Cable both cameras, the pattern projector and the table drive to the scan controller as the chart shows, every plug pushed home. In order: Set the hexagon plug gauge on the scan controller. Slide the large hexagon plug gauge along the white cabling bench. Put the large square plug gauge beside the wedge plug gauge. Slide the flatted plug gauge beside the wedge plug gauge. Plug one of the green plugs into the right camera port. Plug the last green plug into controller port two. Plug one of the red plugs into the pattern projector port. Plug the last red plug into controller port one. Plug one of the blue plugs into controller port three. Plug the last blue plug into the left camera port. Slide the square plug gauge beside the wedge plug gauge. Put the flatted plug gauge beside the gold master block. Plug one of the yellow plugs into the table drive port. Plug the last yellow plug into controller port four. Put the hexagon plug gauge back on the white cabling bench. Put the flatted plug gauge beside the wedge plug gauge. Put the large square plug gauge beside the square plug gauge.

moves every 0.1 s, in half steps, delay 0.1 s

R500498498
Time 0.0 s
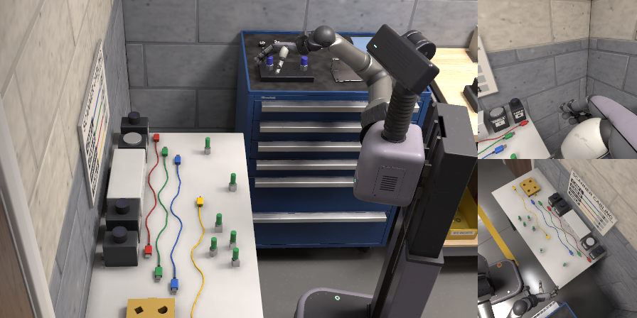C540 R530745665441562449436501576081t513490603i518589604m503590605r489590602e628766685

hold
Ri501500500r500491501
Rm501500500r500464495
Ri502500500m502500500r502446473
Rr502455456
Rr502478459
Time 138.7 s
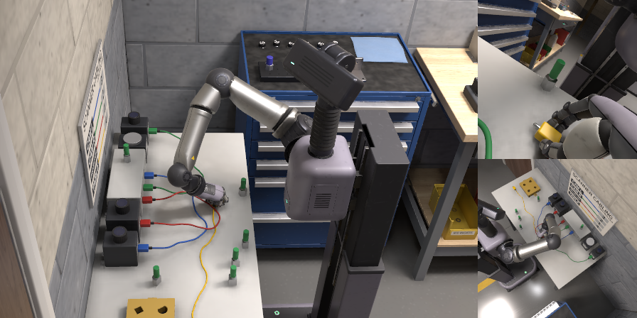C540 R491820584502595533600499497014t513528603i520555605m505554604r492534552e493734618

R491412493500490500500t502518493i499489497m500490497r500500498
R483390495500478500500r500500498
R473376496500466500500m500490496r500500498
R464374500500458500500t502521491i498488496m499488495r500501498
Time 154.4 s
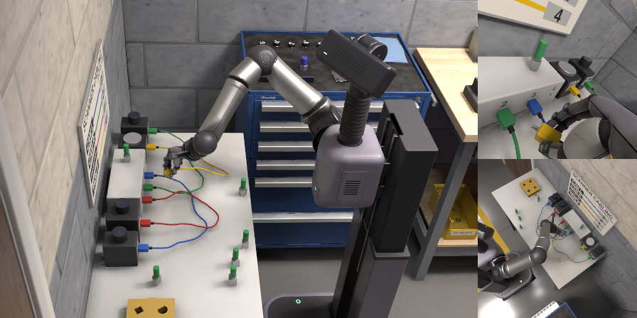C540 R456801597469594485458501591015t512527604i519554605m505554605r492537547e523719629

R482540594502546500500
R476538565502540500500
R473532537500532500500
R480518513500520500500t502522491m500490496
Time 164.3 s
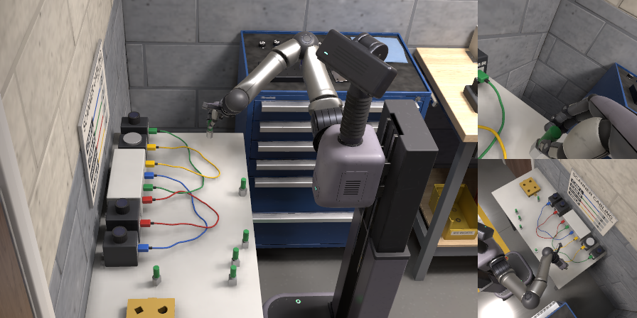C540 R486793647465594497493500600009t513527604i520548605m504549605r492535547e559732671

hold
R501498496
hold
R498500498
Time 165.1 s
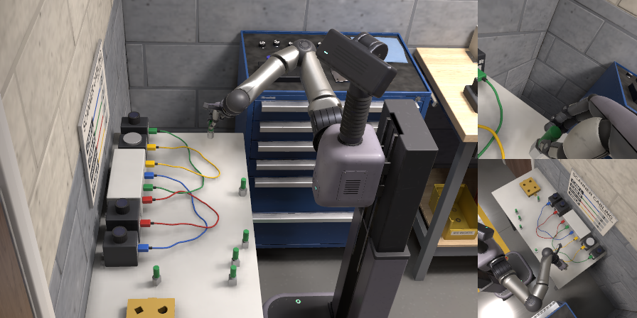C540 R486793646465594498494500600009t513527604i520548605m504549605r492535547e557736673

R484554476
R494572489
R501572496
R502558498
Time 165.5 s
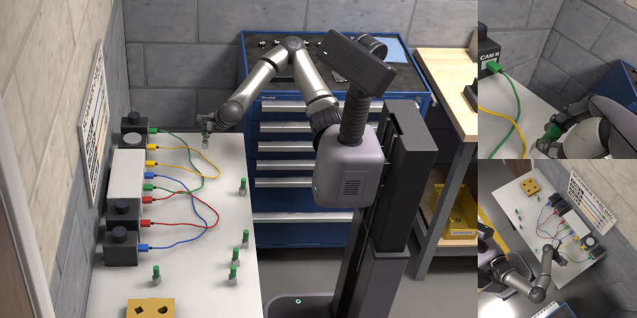C540 R482802641465594498494500600009t513527604i520548605m504549605r492535547e548733667

R502532498
hold
R502502498
hold
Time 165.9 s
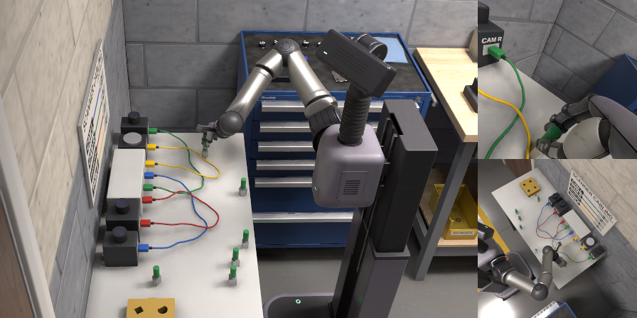C540 R482810641465594498494500600009t513527604i520548605m504549605r492535547e545734667

hold
R502492502
R505486507
R513484520t500512496i499494498r500501499
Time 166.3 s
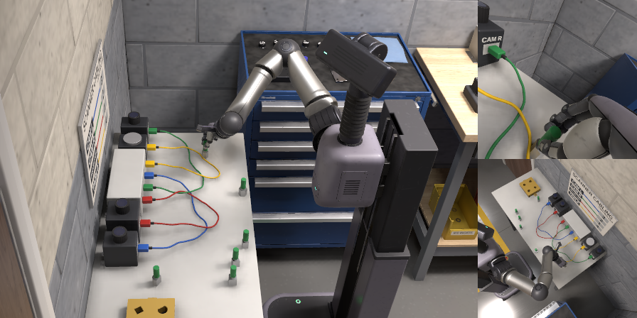C540 R482810641465594498494500600009t513527604i520548605m504549605r492535547e545734667

R519490529
R521496531
R516504524e532530523
R510508513
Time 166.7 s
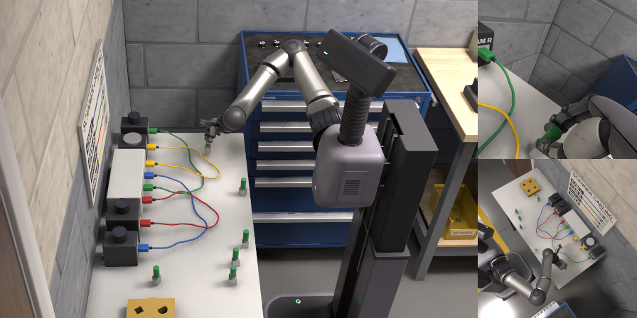C540 R485808645465594497494500600009t512527604i520548605m504549605r492536547e551737671

R505510503
R502506500
hold
hold
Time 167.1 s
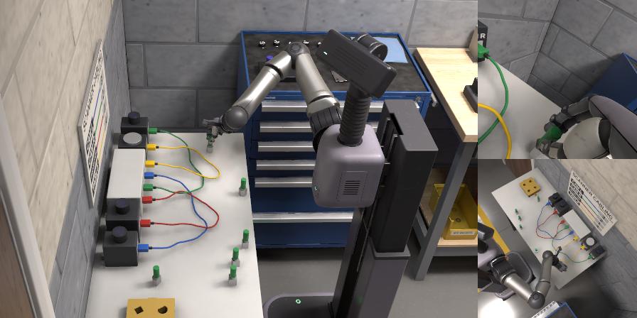C540 R486810648465594497494500600008t512527604i520548605m504549605r492536547e553740673

hold
Rt500506498i499497499m500496498
Rt501500500i500499500m500499500
Rt500499500i500502500m500502500
Rt500498500i500503500m500503500
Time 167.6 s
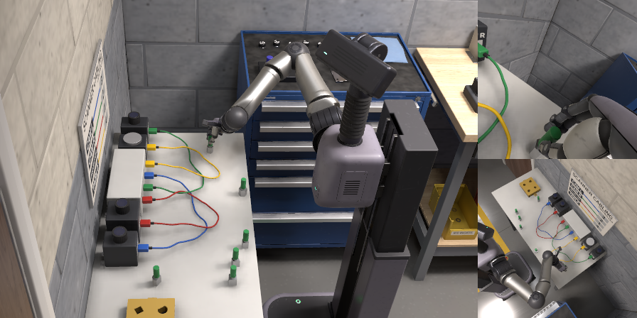C540 R486810648465594498494500600010t512526604i520548605m504550605r492536547e553740673

Rt500497500i500504500m500504500
Rt500492500i500509500m500508500r500499502
Rt500494500i500509500m500508500r500499504
Rm501506500r500499504
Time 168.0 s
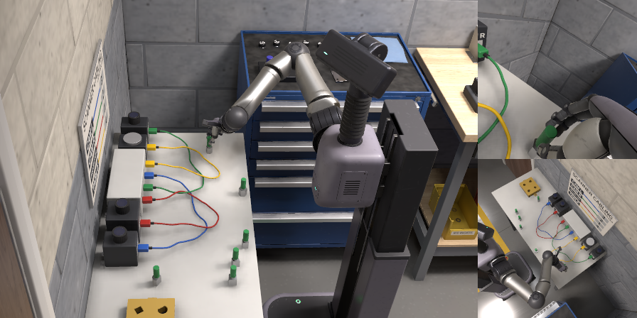C540 R486810648465594498494500600021t512521604i520555605m504556605r492536547e553740673

Rr500499505
Rr500499504
Rr500499504
R500498498r500499503
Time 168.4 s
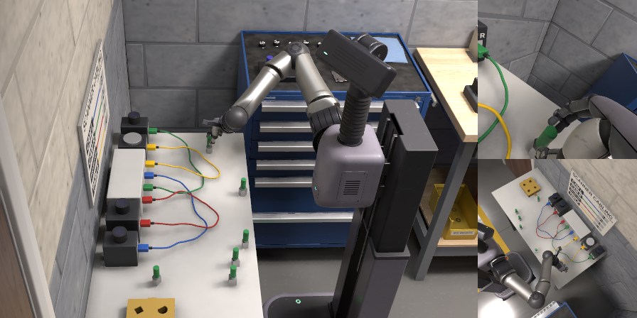C540 R486810648465594498494500600028t512519604i520560605m505560605r492534553e553740673

R500488498
R500474498
R500458490
R498446474
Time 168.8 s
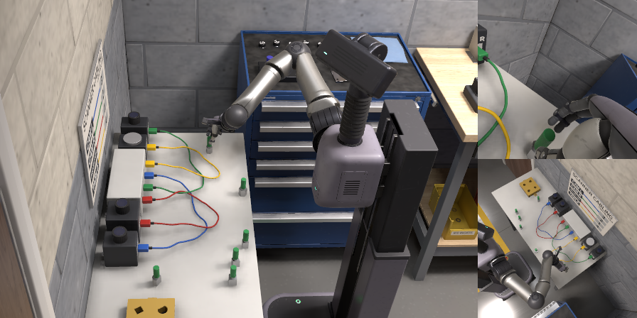C540 R486807648465594498494500600029t512519604i520560605m505560605r492534555e554740673

R494444448502496500500
R489448419502488500500
R485460395500480500500
R483468381498474500500
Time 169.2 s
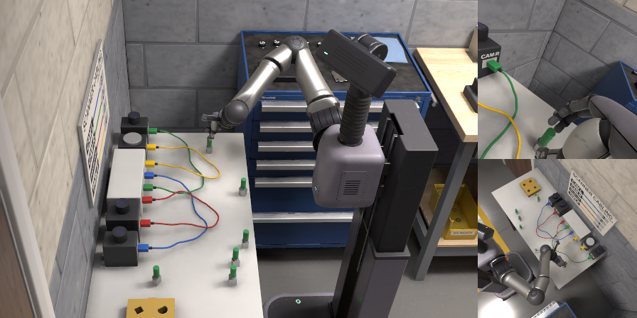C540 R485797638465594497490499599029t512519604i520560605m505560605r492534555e551732669

R483476377500472500500
R482482375500472500500
R480486376500472500500
R478488376498472500500
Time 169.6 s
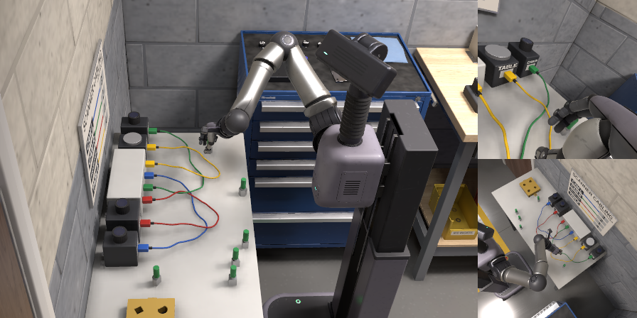C540 R482794619466594492475499597029t512519604i520560605m505560605r492534555e540722656

R478490376498472498500
R478490376498472498500e449488421
R476492374498472500500e451494421
R476494374498472500500e455498418
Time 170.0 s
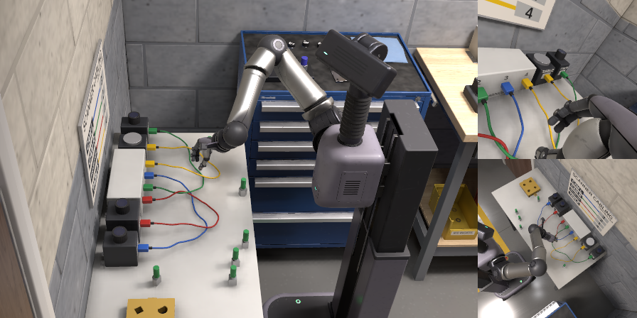C540 R478792594469594485457500590029t512519604i520560605m505560605r492534555e531718641

R474496376500472500500e461502417
R474498376500472500500
R474498376498472502500
R474498376498472502500
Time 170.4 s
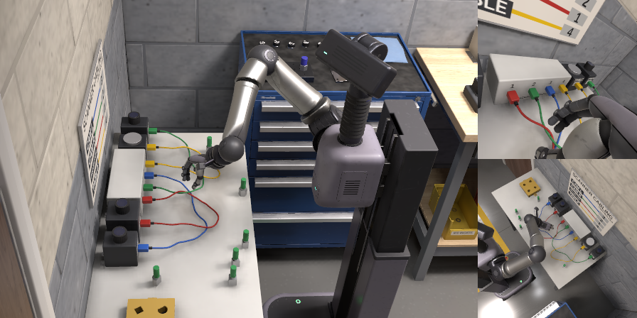C540 R473791571472594480442500582029t512519604i520560605m505560605r492534555e523718626

R473500377498472500500
R473502379500474500500
R471502379500474500500
R471504379500472502500
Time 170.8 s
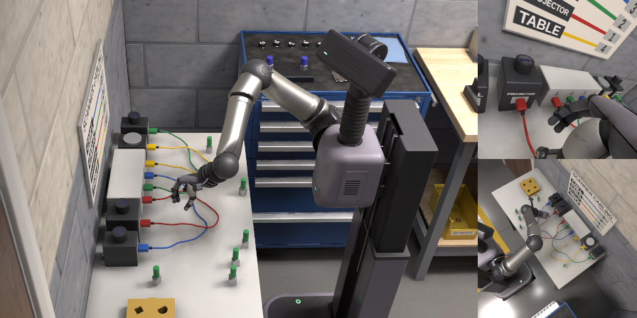C540 R468792549476594476429500571029t512519604i520560605m505560605r492534555e518721610

R469506379498474502500
R469508379498478502500
R467512382498484500500
R468516386
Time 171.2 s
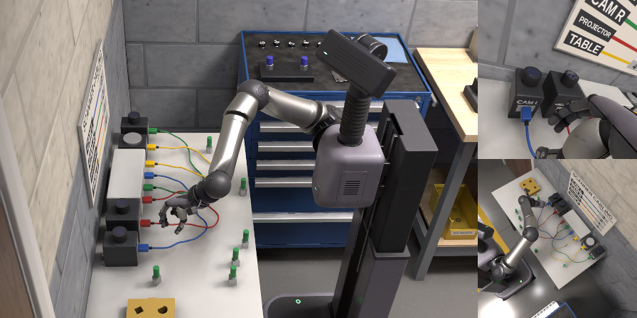C540 R463793527480594472420500559029t512519604i520560605m505560605r492534555e516728595

R472522401
R480526424
R487522455
R493512481
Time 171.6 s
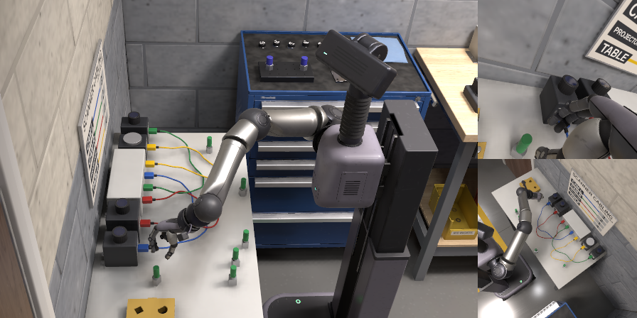C540 R458797509481594471418501557029t512519604i520560605m505560605r492534555e517740577

hold
hold
R500498500500500502500
hold
hold
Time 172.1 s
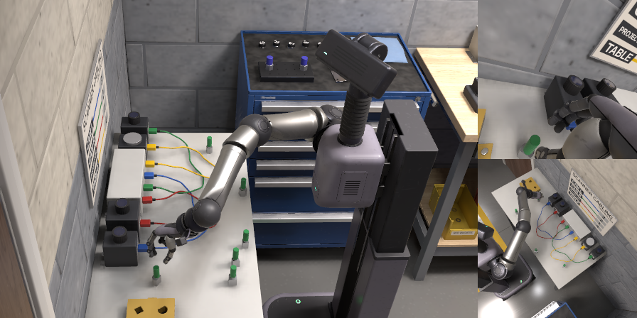C540 R457799508480594471418500557029t512519604i520560605m505560605r492534555e518743574

Re495508507
R502500502e486524512
Re478540518
Re478546518
